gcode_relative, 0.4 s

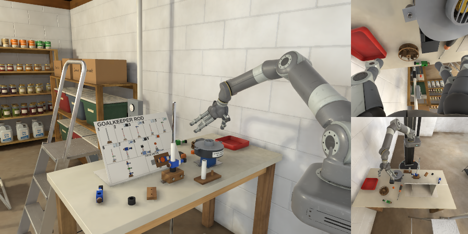R 755 -442 167, 43 -19 -88, 45 89 2, 137, tips 0 -82 176, 30 124 157, 0 79 178, -30 125 157. Base. Camera 32 818 546, 61 -76 -22, -78 -62 2

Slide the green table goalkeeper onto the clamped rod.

G91 G1 X0.0 Y0.0 Z0.0 A0.0 B0.0 C0.0 S137.6
M100 (base) 87.2 0.1 0.1
